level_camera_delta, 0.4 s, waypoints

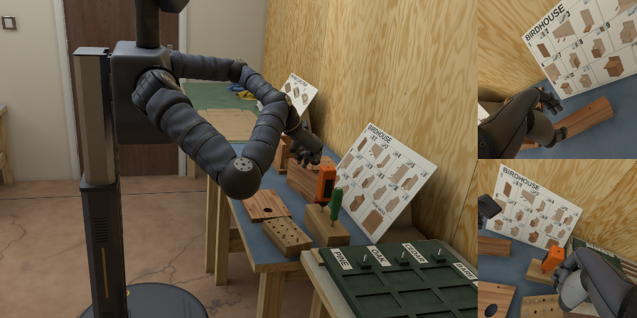R 227 489 1134, -2 99 14, 100 2 -4, 0, tips 21 44 80, 18 46 124, 6 44 74, -10 40 66, -23 38 59. L 277 583 1403, 0 100 -1, -88 0 -47, 31, tips 15 -24 124, 24 -70 125, 6 -70 125, -10 -40 66, -21 -39 60. Base. Camera 723, 2 39 92, 100 -6 0

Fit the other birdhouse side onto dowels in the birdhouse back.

R500500500500500500500t501500501i500502501m500500500r500500500l500500500 L503502495501506500501t500501500i500500500m500499500r500500500l500500500 B500500500
